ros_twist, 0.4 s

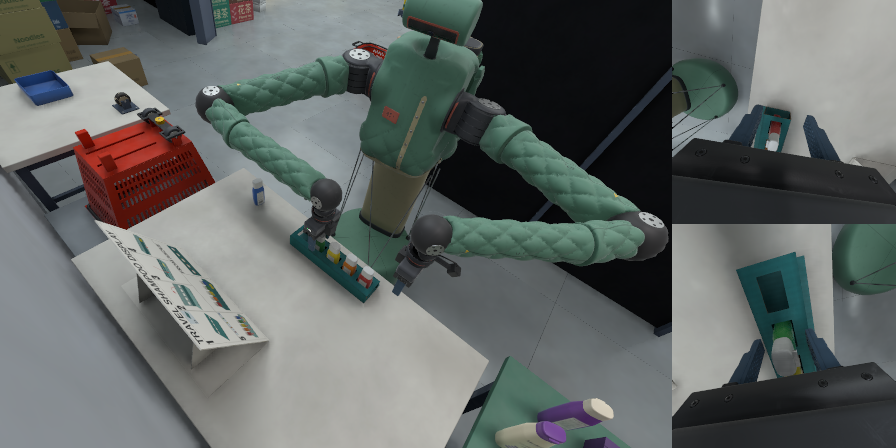R 651 -3 77, 0 -1 -100, -99 15 0, 58. L 690 286 172, 0 0 -100, 99 -13 0, 58. Base. Camera 1187 278 891, -59 -26 -76, -53 84 12

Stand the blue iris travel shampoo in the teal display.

right_twist: {linear: {x: -0.032, y: -0.143, z: 0.083}, angular: {x: 0.01, y: 0.00, z: 0.39}}
right_gripper: {position: 0.058}
left_twist: {linear: {x: 0.000, y: -0.001, z: 0.000}, angular: {x: 0.00, y: 0.00, z: 0.00}}
left_gripper: {position: 0.058}
cmd_vel: {linear: {x: 0.000, y: 0.000}, angular: {z: 0.000}}
